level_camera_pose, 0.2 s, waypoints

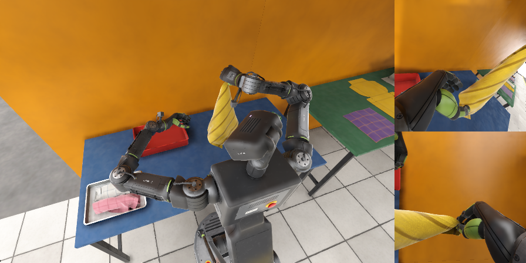R 147 536 830, 17 61 77, -84 -32 44, 0, tips 15 49 123, 24 56 127, 2 49 126, -12 47 122, -28 49 109. L -66 776 767, 93 38 -2, -2 -1 -100, 47, tips 15 -16 125, 21 -78 125, 4 -78 126, -13 -78 122, -27 -80 109. Base. Camera 1909, -1 74 67, 100 2 0
R537634458517561577416468544000t500500500i500500500m500500500r500500500l500500500 L484694442593538498498499400047t500500500i500500500m500500500r500500500l500500500 B500500500

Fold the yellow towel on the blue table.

Rt504529483i495476489m504487493l500501500 Li500499500m500499500
